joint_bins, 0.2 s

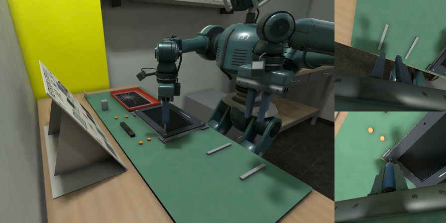R joints 89 -15 -84 46 -96 94 -90, 507 122 107, 0 0 -100, -49 -87 0, 17. L joints 121 77 -108 115 -79 98 -130, 373 360 182, 0 0 -100, 21 -98 0, 22. Torso joints 388. Base. Camera 793 647 392, -44 -80 -41, -88 48 2

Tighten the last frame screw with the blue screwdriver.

128 128 129 128 127 129 208 1 128 128 128 128 128 128 128 50 128 128 128 128
